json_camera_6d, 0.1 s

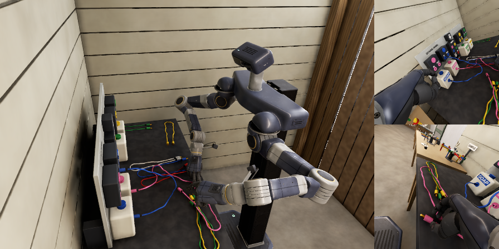R 63 304 1426, 12 90 43, -29 44 -85, 15, tips 15 33 123, 23 64 125, 6 63 125, -10 40 65, -21 39 59. L 54 262 898, -23 67 71, 87 46 -16, 0, tips 32 -78 94, 29 -110 121, 5 -40 64, -10 -38 58, -22 -38 54. Base. Camera 1014, 2 -86 -51
{"right": {"position": [0.063, 0.304, 1.426], "rotation": [0.950, 0.022, -0.313, -0.290, 0.443, -0.849], "gripper": 0.015, "thumb": [0.015, 0.033, 0.123], "index": [0.023, 0.064, 0.125], "middle": [0.006, 0.063, 0.125], "ring": [-0.010, 0.040, 0.065], "little": [-0.021, 0.039, 0.059]}, "left": {"position": [0.054, 0.262, 0.898], "rotation": [0.437, -0.581, 0.686, 0.871, 0.465, -0.160], "gripper": 0.000, "thumb": [0.032, -0.078, 0.094], "index": [0.029, -0.110, 0.121], "middle": [0.005, -0.040, 0.064], "ring": [-0.010, -0.038, 0.058], "little": [-0.022, -0.038, 0.054]}, "base": [0.000, 0.000, 0.000]}

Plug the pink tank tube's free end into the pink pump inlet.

{"right": {"position": [0.069, 0.314, 1.430], "rotation": [0.950, 0.024, -0.311, -0.290, 0.438, -0.851], "gripper": 0.019, "thumb": [0.015, 0.029, 0.124], "index": [0.023, 0.064, 0.125], "middle": [0.006, 0.064, 0.125], "ring": [-0.010, 0.040, 0.066], "little": [-0.021, 0.040, 0.059]}, "left": {"position": [0.054, 0.262, 0.898], "rotation": [0.437, -0.580, 0.687, 0.871, 0.465, -0.161], "gripper": 0.000, "thumb": [0.032, -0.078, 0.094], "index": [0.029, -0.110, 0.121], "middle": [0.005, -0.040, 0.064], "ring": [-0.010, -0.037, 0.059], "little": [-0.022, -0.038, 0.054]}, "base": [0.000, 0.000, 0.000]}
